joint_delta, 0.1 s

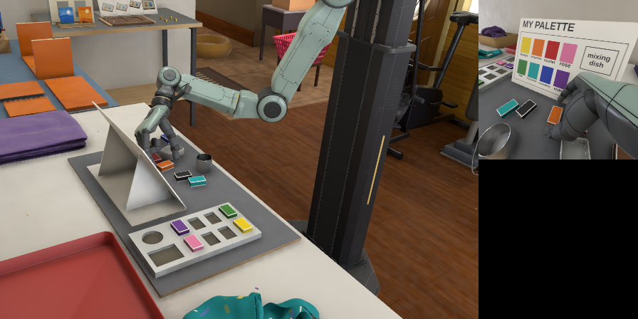R joints 28 17 91 47 -94 -23, 593 -66 42, -14 53 -84, 97 26 0, 41, tips 20 15 149, 20 97 150, 8 53 89, -14 49 80. Torso joints 584. Base. Camera 1016 1057 689, -46 -75 -47, -87 49 6

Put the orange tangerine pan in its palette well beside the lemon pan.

R501496490500511489486t500511500i500489500m500500500r500500500 B500500500
